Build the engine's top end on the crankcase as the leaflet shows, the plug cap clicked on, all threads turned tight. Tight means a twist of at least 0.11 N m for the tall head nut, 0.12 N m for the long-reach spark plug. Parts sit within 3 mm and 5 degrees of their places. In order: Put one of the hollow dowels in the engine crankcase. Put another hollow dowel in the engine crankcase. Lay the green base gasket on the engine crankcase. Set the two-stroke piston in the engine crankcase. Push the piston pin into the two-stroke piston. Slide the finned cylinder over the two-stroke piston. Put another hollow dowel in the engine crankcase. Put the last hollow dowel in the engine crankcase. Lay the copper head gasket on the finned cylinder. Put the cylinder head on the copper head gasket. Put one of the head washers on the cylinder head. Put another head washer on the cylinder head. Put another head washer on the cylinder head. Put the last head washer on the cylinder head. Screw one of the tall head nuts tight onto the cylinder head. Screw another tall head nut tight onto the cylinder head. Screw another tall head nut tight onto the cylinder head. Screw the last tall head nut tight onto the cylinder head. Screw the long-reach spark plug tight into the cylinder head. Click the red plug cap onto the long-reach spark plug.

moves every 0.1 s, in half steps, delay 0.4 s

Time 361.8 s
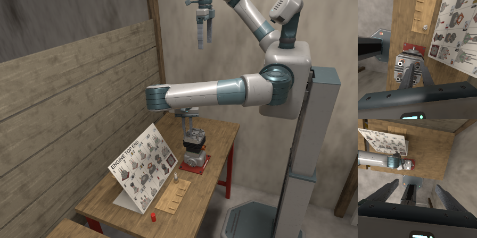C530 R528571558500600500541500591128e579520624 L500688527500600500400500507023e475592451

hold
L502500501500454500500e500504500
L502500499500408500500
L502500499500370500500
L502502499500354500500e501520496
L502502501500350500500
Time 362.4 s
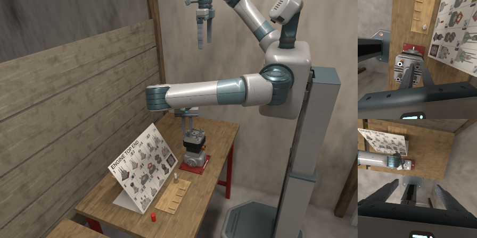C530 R528571558500600500541500591128e579520624 L500688527500600500400500509023e475592451

L502502501500346500500
L502502499500346500500
L502500499502346501500e502522492
L502500499502346501500
L502500499502346501500
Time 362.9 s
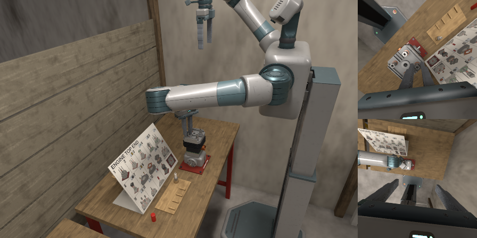C530 R528571558500600500541500591128e579520624 L500687527500600500421500439023e475595450

L502500501502346501500
L502502499500346500500e503524497
L502502501500346500500
L502502499500346500500
L502500499502346501500
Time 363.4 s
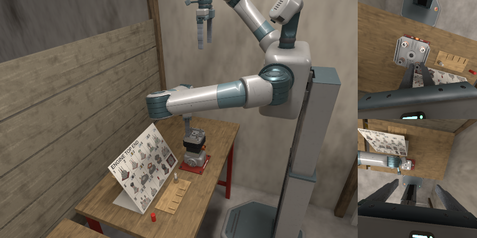C530 R528571558500600500541500591128e579520624 L500687527500600500511500401023e475600448

L502500499502346501500
L502500501502346501500e504526493
L502502501500346500500
L502502501500344500500
L502502499500344500500
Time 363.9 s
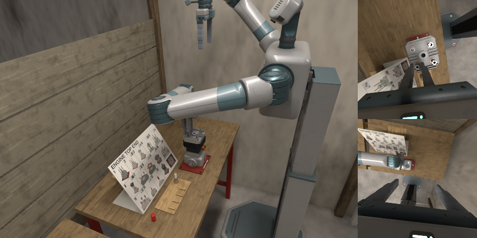C530 R528571558500600500541500591128e579520624 L500688527500600500590500457023e476605447

L502500499502346501500e507530496
L502500499502346501500
L502500499500346500500
L502502501500346500500e507530498
L502502501500346500500
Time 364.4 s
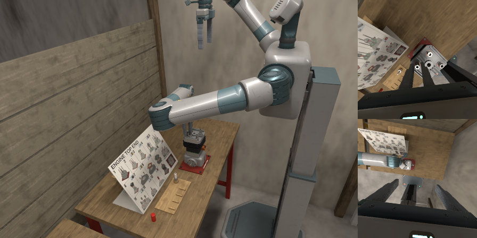C530 R528571558500600500541500591128e579520624 L500688527500600500583500555023e477611446

L500502500500354500500
L502502499500390500500
hold
hold
hold
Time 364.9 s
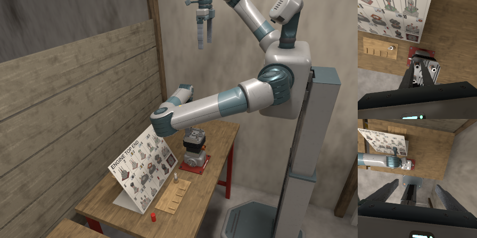C530 R528571558500600500541500591128e579520624 L500687527500600500507500600023e478617445

hold
L502500501500498500477
hold
hold
hold
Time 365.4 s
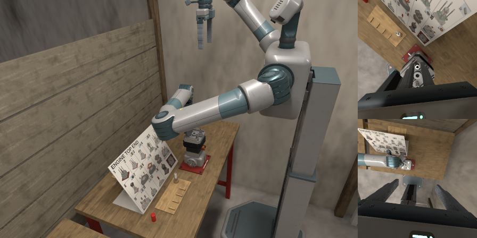C530 R528571558500600500541500591128e579520624 L500688527500600500451500587023e479620445

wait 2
L502500499500546500500
L502500499499592502500e493474502
L502500499499630502500
L502500499499646502500
L502500499499652502500
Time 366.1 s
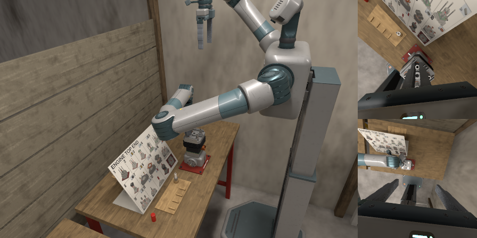C530 R528571558500600500541500591128e579520624 L500688527500600500450500587013e479620445

L502500499500654500500
L502500499500654500500e492466506
L502500499500654500500
L502500499500654500500
L502500499498654501500
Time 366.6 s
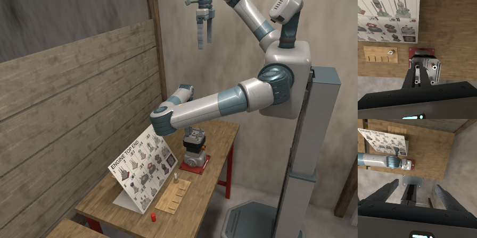C530 R528571558500600500541500591128e579520624 L500688527500600500533500595013e478615445

L502500499498654501500e493468509
L502500499499654502500
L502500499500654500500
L502500499499654502500e495466509
L502500499498654501500
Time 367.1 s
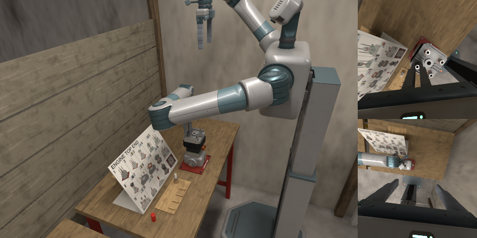C530 R528571558500600500541500591128e579520624 L500688527500600500598500522013e477609446

L502500499498654501500
L502500499498654501500
L502500499500656500500
L502500499500656500500
L502500499500654500500e498474508
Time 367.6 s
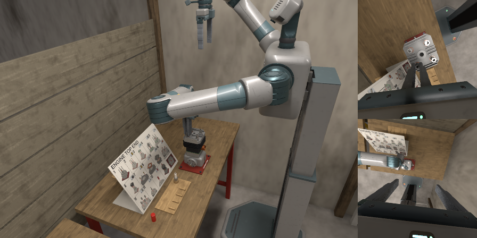C530 R528571558500600500541500591128e579520624 L500688527500600500570500428013e476603447

L502500499500654500500
L502500499499654502500
L502500499499654502500e499472512
L502500499499654502500
L502500499498654501500
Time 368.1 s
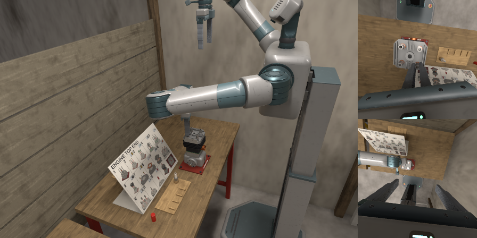C530 R528571558500600500541500591128e579520624 L500688527500600500475500403013e475599449

L502500499498648501500
L502500499498610501500
L502500499499566502510
hold
L502500499500510500500
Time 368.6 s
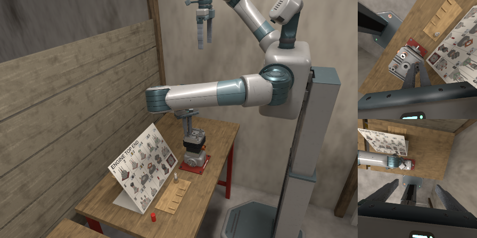C530 R528571558500600500541500591128e579520624 L500688527500600500404500470013e475594450

L501502498
hold
hold
hold
L502500501500454500500e501502504
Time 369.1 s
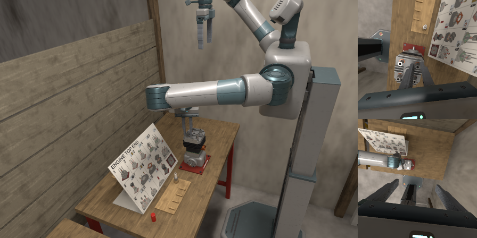C530 R529571558500600500541500591128e579520624 L500688527500600500400500509023e475592451

L502500501500410500500
L502500501500372500500
L502502499500356500500
L502502499500348500500e501524490
L502502499502346501500
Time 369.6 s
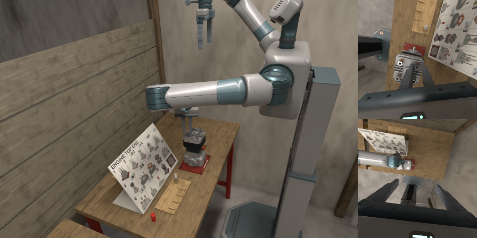C530 R529571558500600500541500591128e579520624 L500688527500600500400500499023e475592451

L502500499500346500500
L502500499500346500500e502520494
L502500501500346500500
L502502499500346500500
L502500501502346501500
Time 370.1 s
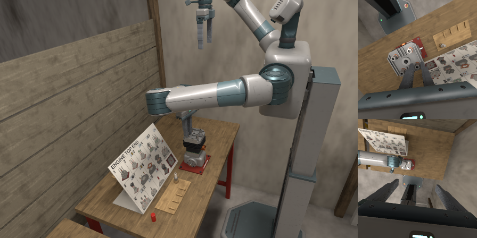C530 R528571558500600500541500591128e579520624 L500688527500600500443500418023e475596450

L502502499502346501500
L502502499502346501500e504528493
L502502499500346500500
L502500501500346500500
L502500501500346500500e503522497
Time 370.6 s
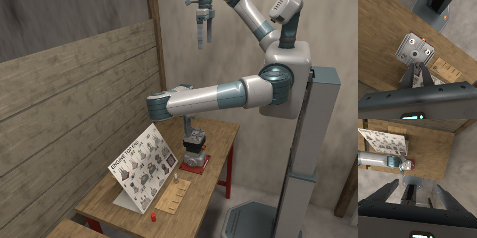C530 R528571558500600500541500591128e579520624 L500688527500600500540500408023e475601448

L502500501500346500500
L502502499500346500500
L502502499502346501500
L502502499500346500500
L502500499502346501500e507530496
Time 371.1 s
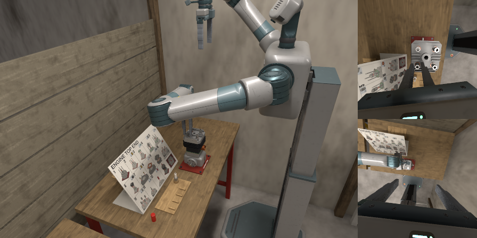C530 R528571558500600500541500591128e579520624 L500688527500600500599500486023e476606447

L501500498500346500500
L500500500500346500500
L502502501500346500500
L502502501500346500500e508532500
L502502499500352500500
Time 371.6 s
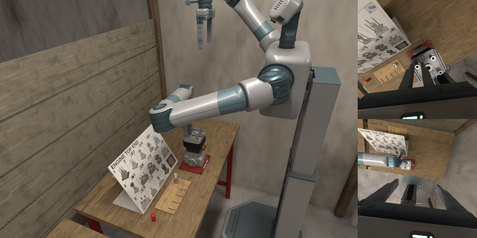C530 R528571558500600500541500591128e579520624 L500688527500600500564500577023e477612446

L502502499500390500500
hold
L502500499499472502500
hold
L502500501
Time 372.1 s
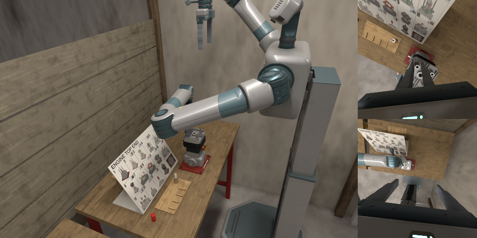C530 R528571558500600500541500591128e579520624 L500688527500600500469500595023e479618445

L502500501500500500477
hold
hold
hold
hold
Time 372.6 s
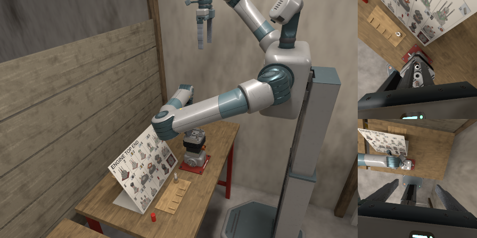C530 R528571558500600500541500591128e579520624 L500688527500600500451500587021e479620445

hold
L502502499500544500500
L502502499500590500500
L502502499500628500500e491468502
L502502499500644500500
L502502499500650500500
L502502499498652499500
L502502499498652501500e492468506
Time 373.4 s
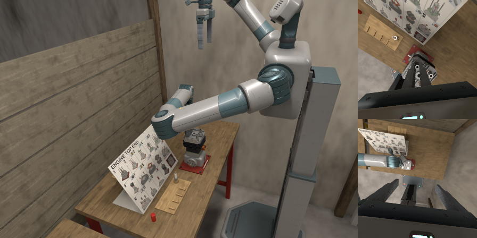C530 R529571558500600500541500591128e579520624 L500688527500600500475500597013e479619445

L502502499498652501500
L502502499499652502500
L502502499499652502500
L502502499500652500500e494466507
L502502499498654501500
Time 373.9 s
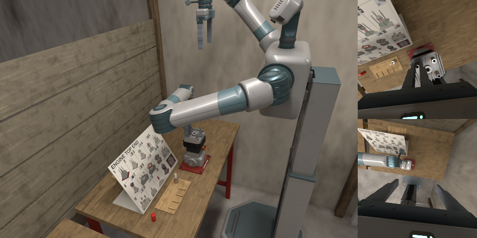C530 R528571558500600500541500591128e579520624 L500688527500600500559500581013e477613445

L502502499498654501500
L502502499498654501500
L502502499499652502500
L502502499500652500500
L502502499500652500500e497472510
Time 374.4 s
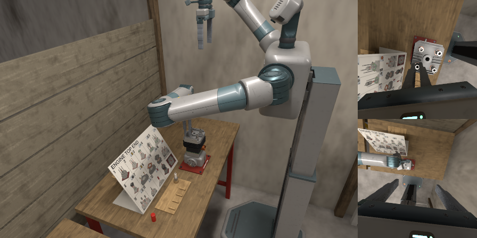C530 R528571558500600500541500591128e579520624 L500688527500600500598500483013e476607447

L502502499500654500500
L502502499499654502500
L502502499499654502500
L502502499499652502500
L502502499499646502500e499476512
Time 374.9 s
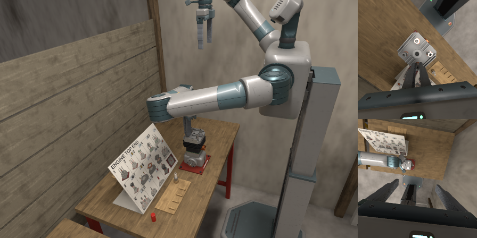C530 R528571558500600500541500591128e579520624 L500688527500600500538500407013e475602448

L502500499499608502500
L502500499500566500500
hold
hold
hold
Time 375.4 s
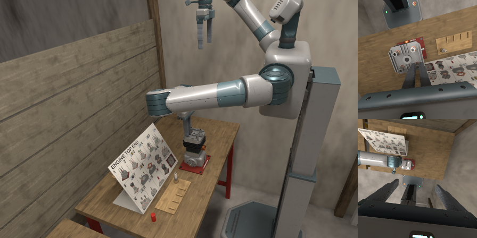C530 R528571558500600500541500591128e579520624 L500688527500600500443500418013e475597449

hold
hold
hold
hold
hold
hold
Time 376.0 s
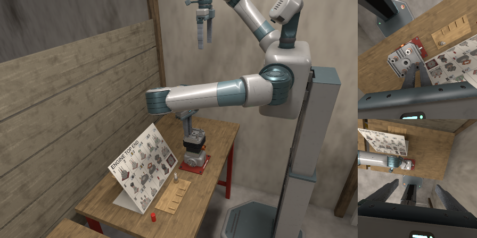C530 R528571558500600500541500591128e579520624 L500688527500600500429500430014e475595450

hold
L500500500500502500511
hold
hold
hold
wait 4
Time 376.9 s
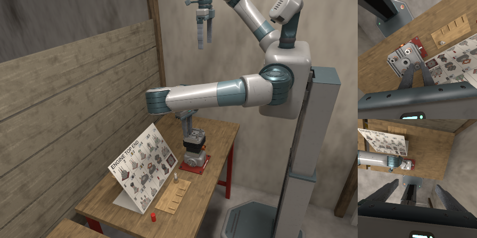C530 R528571558500600500541500591128e579520624 L500688527500600500428500431025e475595450

L504502499
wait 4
L502482499
L500462494
L485452471
L472458444499494502500
L459480424500470500500
L456500415500440500500e510496405
L454518412500408500500e514510406
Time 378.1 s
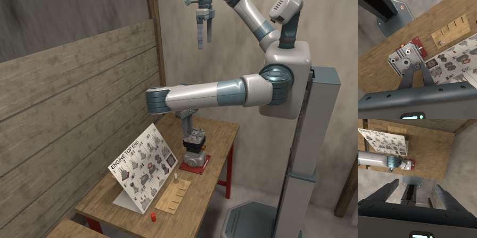C530 R528571558500600500541500591128e579520624 L500686527500600500428500431025e475594449

L456526415500388500509e516514405
L457532417500376500500
L459538418500372500500
L462548423500370500500
L464558430500368500500
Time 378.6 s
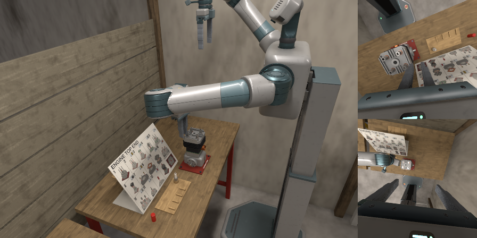C530 R528571558500600500541500591128e579520624 L493682514500600500447500415025e476591434

L467570439500368500500e522544444
L473578449500368500500e520548458
L478586459500368500500e519554470
L485592467500368500500e517558478
L490596476499368502500
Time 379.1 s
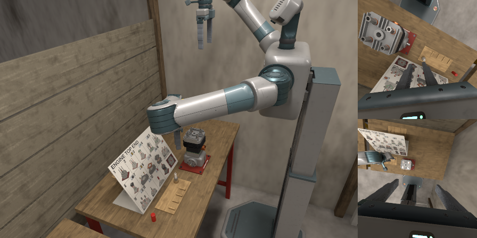C530 R529571558500600500541500591128e579521624 L485690499500600500527500404034e481597418

L494596484499374502500
L496588491499396502500
L499572496501426502500
L501548498501456502500
hold
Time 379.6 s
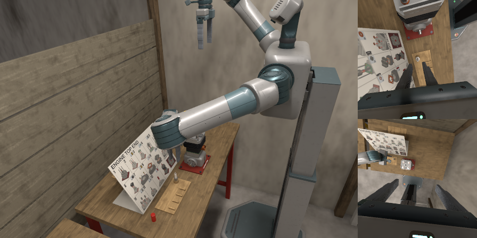C530 R528571558500600500541500591128e579520624 L480706491501600500592499460034e484608412

hold
L502504501500498500500
hold
hold
L504514499
